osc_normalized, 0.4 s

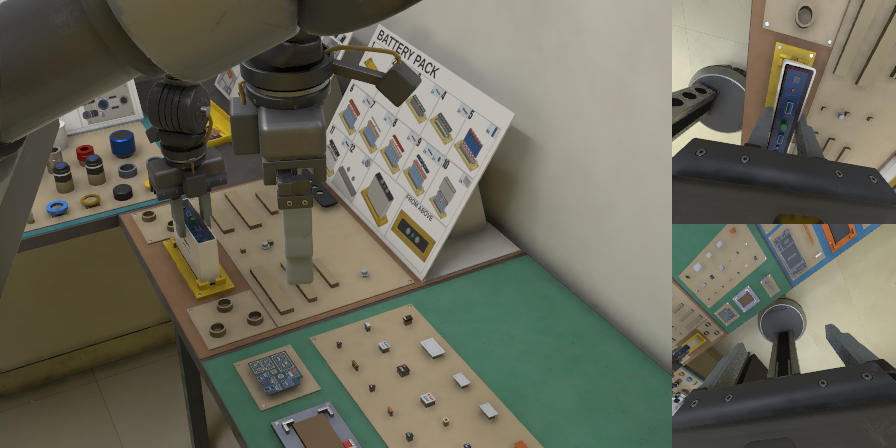R 372 -106 458, 0 0 -100, 0 -100 0, 110. L 232 486 79, 0 0 -100, 93 36 0, 31. Base. Camera 350 -723 868, 8 83 -55, 99 -10 -1

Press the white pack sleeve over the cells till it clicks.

[0.000, 0.000, 0.000, 0.000, 0.000, 0.000, -1.00, 0.000, 0.001, 0.003, 0.000, 0.000, 0.000, 0.99, 0.000, 0.000, 0.000]
